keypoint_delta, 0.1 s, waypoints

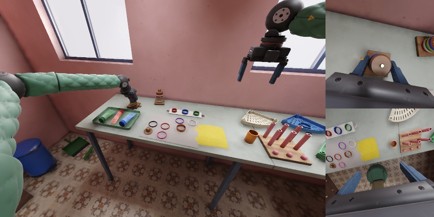R 389 169 480, 0 100 0, 97 0 -25, 110. L -250 467 877, 15 87 48, 96 0 -29, 59. Base. Camera 543, 0 55 84, 100 0 0

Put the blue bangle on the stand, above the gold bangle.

R501500499499499501499500501 L500512500513501496488501504 B500500499
